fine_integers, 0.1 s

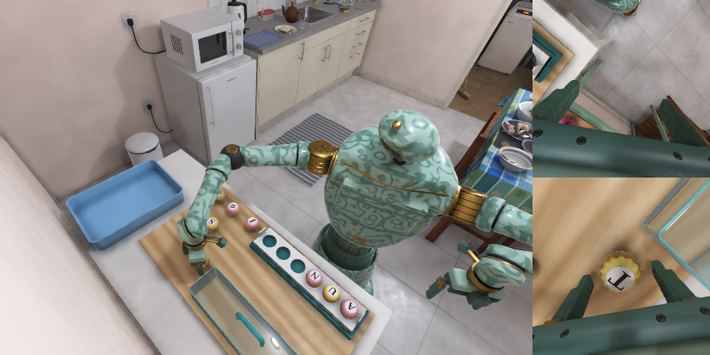R 525 -499 863, 1 0 -100, 82 57 0, 81. L 381 243 1023, 0 0 -100, -21 98 0, 110. Base. Camera 860 -144 1770, -64 -25 -72, -41 91 5
52505,-49945,86340,14566,27723,-1,8092,38136,24267,102314,-3248,31247,22,11000,0,0,0

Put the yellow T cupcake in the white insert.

52550,-49951,84881,14540,27709,9,8092,38133,24270,102313,-3250,31244,22,11000,5,16,0
